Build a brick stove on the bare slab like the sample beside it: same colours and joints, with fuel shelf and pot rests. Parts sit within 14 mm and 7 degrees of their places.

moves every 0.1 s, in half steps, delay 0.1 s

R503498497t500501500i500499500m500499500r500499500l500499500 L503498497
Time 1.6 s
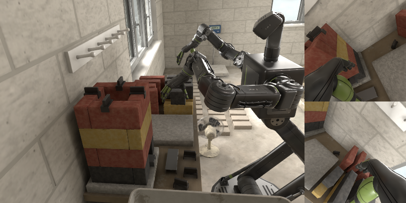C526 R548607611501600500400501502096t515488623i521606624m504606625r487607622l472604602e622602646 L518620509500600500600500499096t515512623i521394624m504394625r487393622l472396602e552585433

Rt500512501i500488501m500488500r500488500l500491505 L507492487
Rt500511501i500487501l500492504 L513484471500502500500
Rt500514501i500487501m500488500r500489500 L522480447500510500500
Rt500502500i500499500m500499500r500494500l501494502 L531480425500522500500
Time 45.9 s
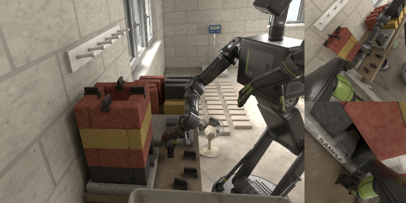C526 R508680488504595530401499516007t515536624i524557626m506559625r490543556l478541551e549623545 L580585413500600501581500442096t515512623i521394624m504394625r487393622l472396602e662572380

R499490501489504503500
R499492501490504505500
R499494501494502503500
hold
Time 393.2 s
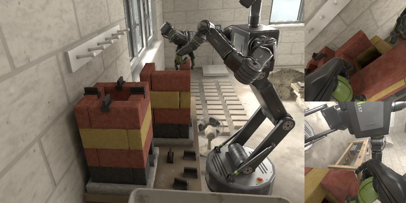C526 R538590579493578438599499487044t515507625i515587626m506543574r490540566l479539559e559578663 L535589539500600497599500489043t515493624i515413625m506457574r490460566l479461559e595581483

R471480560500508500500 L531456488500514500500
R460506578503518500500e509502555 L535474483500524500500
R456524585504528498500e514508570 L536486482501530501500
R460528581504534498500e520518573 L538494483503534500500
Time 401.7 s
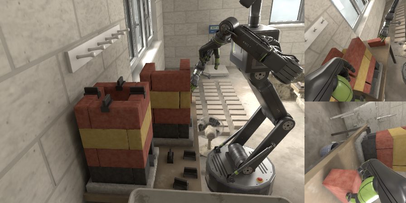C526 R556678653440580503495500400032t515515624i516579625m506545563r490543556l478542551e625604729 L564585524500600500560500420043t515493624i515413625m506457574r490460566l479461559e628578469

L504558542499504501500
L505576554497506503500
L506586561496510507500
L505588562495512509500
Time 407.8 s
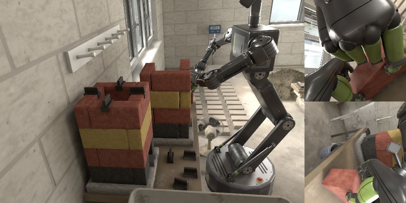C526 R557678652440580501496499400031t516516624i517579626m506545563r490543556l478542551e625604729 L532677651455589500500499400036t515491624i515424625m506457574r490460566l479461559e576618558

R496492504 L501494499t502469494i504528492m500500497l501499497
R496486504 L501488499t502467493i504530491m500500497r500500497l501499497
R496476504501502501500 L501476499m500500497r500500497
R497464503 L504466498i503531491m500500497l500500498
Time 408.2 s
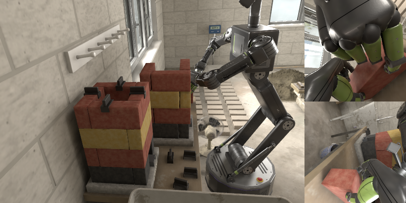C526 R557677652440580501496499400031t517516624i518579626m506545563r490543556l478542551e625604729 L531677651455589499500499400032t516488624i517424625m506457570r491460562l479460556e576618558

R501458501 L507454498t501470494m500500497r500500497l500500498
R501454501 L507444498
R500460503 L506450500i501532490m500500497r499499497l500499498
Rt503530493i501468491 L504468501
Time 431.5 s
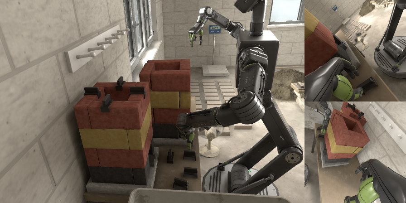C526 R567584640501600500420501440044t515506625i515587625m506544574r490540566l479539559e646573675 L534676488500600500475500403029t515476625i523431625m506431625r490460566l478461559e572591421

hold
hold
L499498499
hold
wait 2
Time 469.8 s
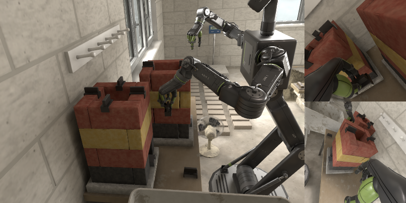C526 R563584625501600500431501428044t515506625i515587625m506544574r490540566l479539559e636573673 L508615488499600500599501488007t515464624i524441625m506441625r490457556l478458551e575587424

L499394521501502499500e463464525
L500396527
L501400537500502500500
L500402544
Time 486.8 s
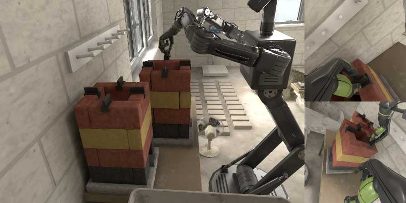C526 R563584626501600500431501428044t515506625i515587625m506544574r490540566l479539559e635573673 L514577578500600501599501487007t515464625i523442626m506441625r490458556l478459551e550551501

L504506493
L503506494
L503506497
L503508497t502486495i499508497m499508496r500499499l500499499
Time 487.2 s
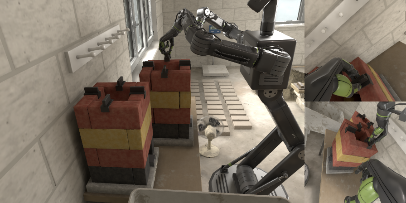C526 R563584625501600500431501428044t515506625i515587625m506544574r490540566l479539559e635573673 L514579577500600501599500487007t515464625i523442626m506441625r490458556l478459551e549552500

L503508497
L503508497
L503506497
L501506496
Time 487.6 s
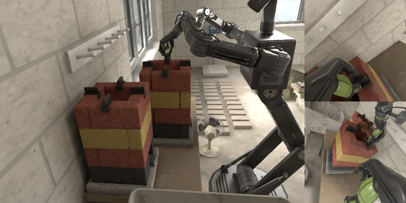C526 R563584625501600500431501428044t515506625i515587625m506544574r490540566l479539559e635573673 L515581577500600500599501487007t515464625i524442625m506441625r490457556l478458551e549553499

L503508497
L503508497
L503508497
L503506497
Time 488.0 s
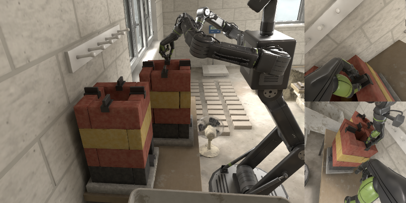C526 R563584625501600500431501428044t515506625i515587625m506544574r490540566l479539559e635573673 L514584577500600500599500487007t515464625i524442625m506441625r490457555l478458551e548555499

L503506497
L503508497
L503496497
hold
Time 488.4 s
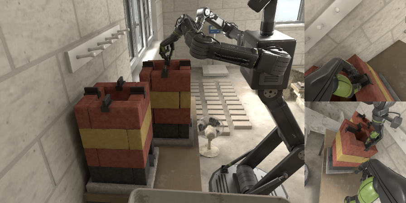C526 R563584625501600500431501428044t515506625i515587625m506544574r490540566l479539559e635573673 L515585577499600501599501487007t515464625i524442625m506442625r490457555l478458551e548555499

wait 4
L503498497t501488497i499506499m500505498
Lt500496499i500502499m500502499
Lt500501500i500499500m500499500
Lt500503500i500497500m500497500
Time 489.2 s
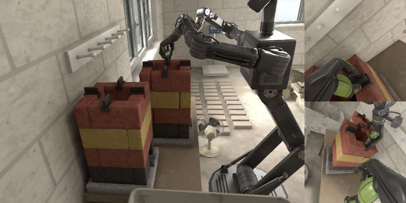C526 R563584625501600500431501428044t515506625i515587625m506544574r490540566l479539559e635573673 L515585577499600501599501487008t515464625i524442626m506441625r490457555l478458551e548555499

Lt500505500i500495500m500495500
Lt500518499i500486499m500483500r500501504l500502504
Lt500527499i499478500m500478500l500501503
Lt500525499i499479500m500477500r500502507l501502506
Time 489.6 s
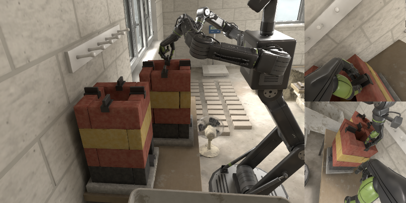C526 R563584625501600500431501428044t515506625i515587625m506544574r490540566l479539559e635573673 L515585577500600501599500487021t515471625i524436625m506434625r490458556l478459551e548555499

Li500483500m500485500r500501503
Ll500500503
Lr500500502l500500502
hold
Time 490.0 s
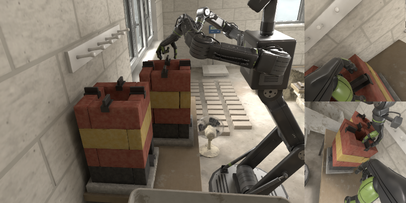C526 R563584625501600500431501428044t515506625i515587625m506544574r490540566l479539559e635573673 L515585577500600501599500487069t515495624i524412625m506411625r490459562l478460557e548555499

L501494496
L501476496r500500502l501500501
L503456494r500500502
L509448476
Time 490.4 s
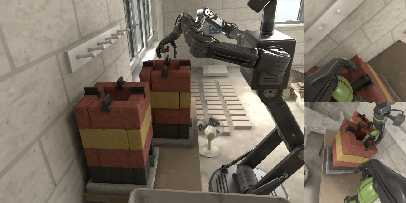C526 R563584625501600500431501428044t515506625i515587625m506544574r490540566l479539559e635573673 L514582577500600501599500487070t514496624i524411625m506411625r490459564l479460559e548555499

L517452450500504500500
L521466421500512500500
L529482401501520499500
L531496393501528499500e499518384
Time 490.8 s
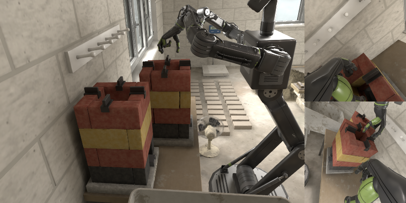C526 R563584626501600500431501428044t515506625i515587625m506544574r490540566l479539559e635573673 L518574565499600501598501481070t514496624i524411625m506411625r490459565l479460559e548551490

L531504393500534500500l500501501e508522379
L532508396499534499500
L532512396499534499500
L532512396500534500500
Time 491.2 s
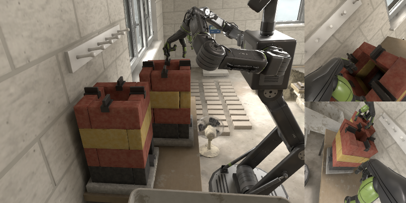C526 R563584625501600500431501428044t515506625i515587625m506544574r490540566l479539559e636573673 L525575542500600501591501458070t514496624i524411625m506411625r490459566l479461560e549556464

L530512394500534500500
L530512394499534499500
L530512394499534499500
L532512396500534500500
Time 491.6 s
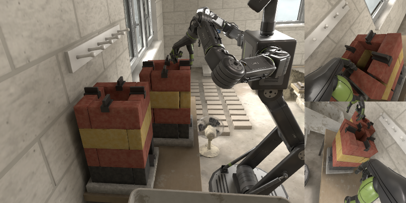C526 R563584625501600500431501428044t515506625i515587625m506544574r490540566l479539559e636573673 L530578522500600500579501439070t514496624i524411625m506411625r490459566l479461560e559566440

L532512396500534500500
L530512394499534499500
L529512396499534499500e592514433
L529512398500528500500
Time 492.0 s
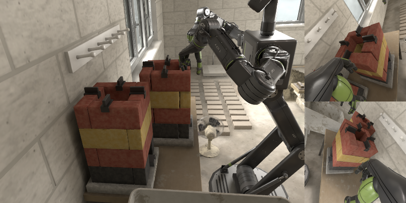C526 R563584625501600500431501428044t515506625i515587625m506544574r490540566l479539559e636573673 L538581496500600500558500418070t514496624i524411625m506411625r490459566l479461560e577573421

L528512406500522500500
L521510427
L515506449497504500500
L508502474497502500500
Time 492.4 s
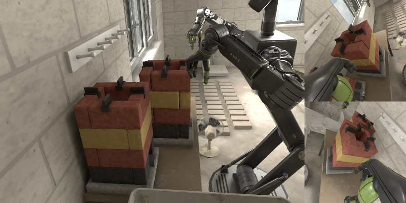C526 R563584625501600500431501428044t515506625i515587625m506544574r490540566l479539559e636573673 L543584478500600501547500412070t514496624i524411625m506411625r490459566l479461560e596573411

hold
L501498501
hold
hold
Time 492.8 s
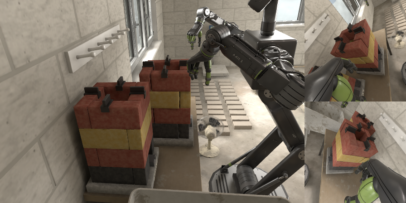C526 R563584625501600500431501428044t515506625i515587625m506544574r490540566l479539559e636573673 L544584476500600500546500411070t514496624i524411625m506411625r490459566l479461560e599573410

hold
hold
hold
hold
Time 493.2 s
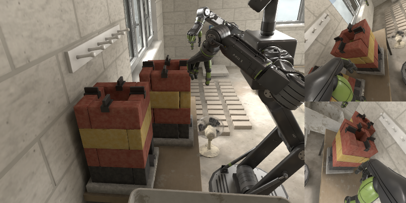C526 R563584625501600500431501428044t515506625i515587625m506544574r490540566l479539559e635573673 L544584476500600500546499411070t514496624i524411625m506411625r490459566l479461560e599573410

hold
hold
hold
hold
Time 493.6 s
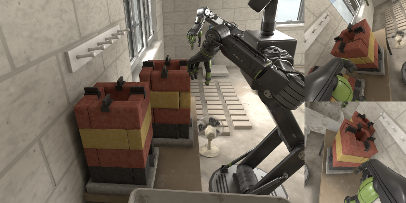C526 R563584625501600500431501428044t515506625i515587625m506544574r490540566l479539559e635573673 L544584476500600500546499411070t514496624i524411625m506411625r490459566l479461560e599573410

done
